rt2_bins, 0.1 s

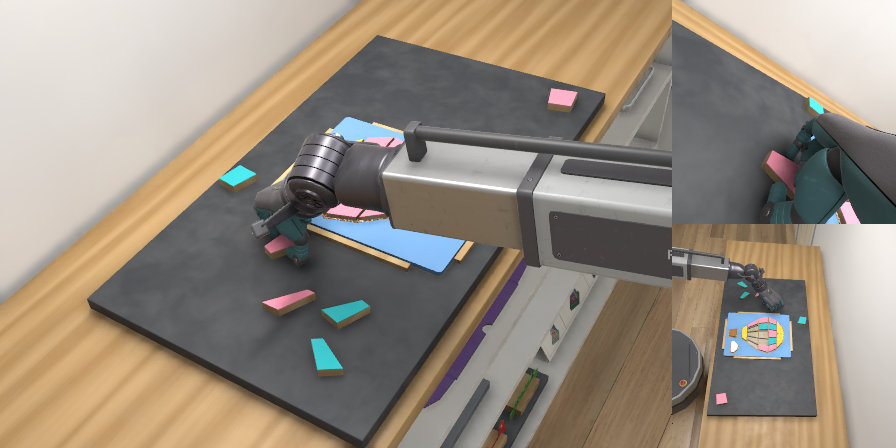R 753 -102 25, -1 0 -100, 85 -53 0, 15, tips 17 24 104, 18 72 106, 7 36 86, -8 32 78, -18 32 70. Base. Camera 290 603 830, 35 -65 -68, -91 -40 -8

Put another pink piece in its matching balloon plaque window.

0 128 128 128 128 128 128 218 128 129 128 128 127 128 128 128 128 128 128 128 128 128 128 128 128 128
